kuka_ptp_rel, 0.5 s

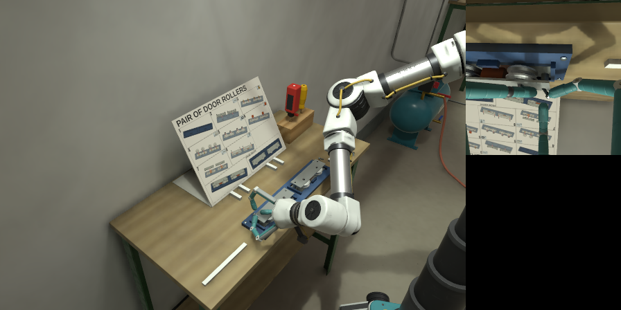R joints 63 4 -114 88 23 -104 70, 597 -3 36, 64 -48 -60, 74 58 33, 20, tips 0 -17 168, 13 8 168, -14 8 168. Torso joints 481. Base. Camera 490 732 801, 18 -78 -60, -98 -21 -1

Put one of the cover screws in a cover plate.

PTP_REL {A1 0.54, A2 7.22, A3 13.17, A4 3.56, A5 15.47, A6 9.99, A7 -9.41}
GRIP(18.7)
SET_thumb({thumb_x 0.0, thumb_y 1.8, thumb_z -0.7})
